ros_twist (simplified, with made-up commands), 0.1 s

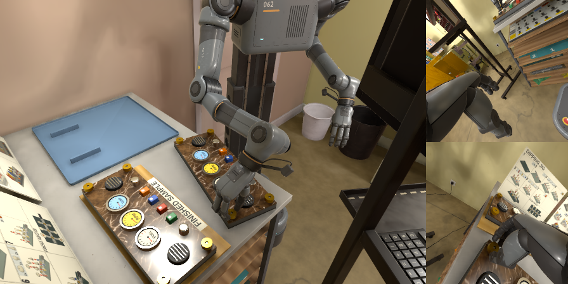R 601 -316 933, -1 0 -100, 34 -94 0, 21, tips 15 27 124, 25 66 124, 6 63 124, -14 43 56. L 252 250 842, 0 0 -100, -87 50 0, 80, tips 17 2 123, 28 -94 124, 6 -95 125, -17 -96 121. Base. Camera 1065 -492 1533, -77 20 -60, 24 97 1

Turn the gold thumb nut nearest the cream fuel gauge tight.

right_twist: {linear: {x: 0.000, y: -0.003, z: 0.035}, angular: {x: 0.00, y: -0.07, z: 0.57}}
right_gripper: {position: 0.024}
right_thumb: {thumb_x: -0.006, thumb_y: -0.019, thumb_z: -0.007}
right_index: {index_x: 0.000, index_y: 0.000, index_z: 0.000}
right_middle: {middle_x: 0.000, middle_y: 0.000, middle_z: 0.000}
right_ring: {ring_x: 0.000, ring_y: 0.000, ring_z: 0.000}
left_twist: {linear: {x: 0.000, y: 0.000, z: 0.000}, angular: {x: 0.00, y: 0.00, z: 0.00}}
left_gripper: {position: 0.080}
left_thumb: {thumb_x: 0.000, thumb_y: 0.000, thumb_z: 0.000}
left_index: {index_x: 0.000, index_y: 0.000, index_z: 0.000}
left_middle: {middle_x: 0.000, middle_y: 0.000, middle_z: 0.000}
left_ring: {ring_x: 0.000, ring_y: 0.000, ring_z: 0.000}
cmd_vel: {linear: {x: 0.000, y: 0.000}, angular: {z: 0.00}}
